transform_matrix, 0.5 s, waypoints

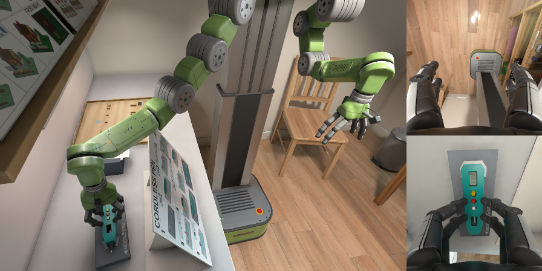R 398 -650 68, 0 0 -100, -12 99 0, 22, tips 19 -18 147, 18 20 147, -18 20 146, -18 -21 147. L 348 172 239, 0 0 -100, 0 -100 0, 126, tips 18 74 147, 18 -74 147, -18 -74 147, -18 74 147. Base. Camera 847 -484 734, -75 21 -63, 24 97 5
right matrix: -0.993 -0.119 0.003 0.398 -0.119 0.993 0.002 -0.650 -0.003 0.001 -1.000 0.068; gripper: 0.022; thumb: 0.019 -0.018 0.147; index: 0.018 0.020 0.147; middle: -0.018 0.020 0.146; ring: -0.018 -0.021 0.147
left matrix: 1.000 0.000 -0.001 0.348 0.000 -1.000 0.001 0.172 -0.001 -0.001 -1.000 0.239; gripper: 0.126; thumb: 0.018 0.074 0.147; index: 0.018 -0.074 0.147; middle: -0.018 -0.074 0.147; ring: -0.018 0.074 0.147
base: 0.000 0.000 0.000

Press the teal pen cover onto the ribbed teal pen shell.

right matrix: -0.993 -0.117 0.004 0.396 -0.117 0.993 -0.001 -0.649 -0.004 -0.001 -1.000 0.060; gripper: 0.007; thumb: 0.019 -0.009 0.143; index: 0.018 0.006 0.142; middle: -0.018 0.005 0.141; ring: -0.018 -0.007 0.142
left matrix: 1.000 0.000 -0.001 0.348 0.000 -1.000 0.000 0.172 -0.001 0.000 -1.000 0.238
base: 0.001 0.000 0.000
